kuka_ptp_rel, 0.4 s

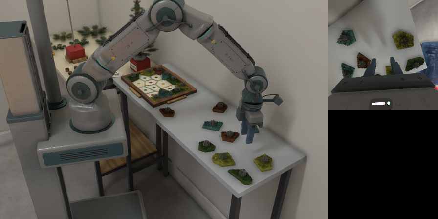R joints 21 42 3 92 -2 46 -15, 586 -189 851, 0 0 -100, -5 -100 0, 40. Torso joints 479. Camera 96 -1091 1621, 17 81 -55, 98 -21 -1

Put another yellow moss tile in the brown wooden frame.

PTP_REL {A1 4.11, A2 7.02, A3 -0.07, A4 -12.70, A5 -0.31, A6 5.76, A7 -5.45}
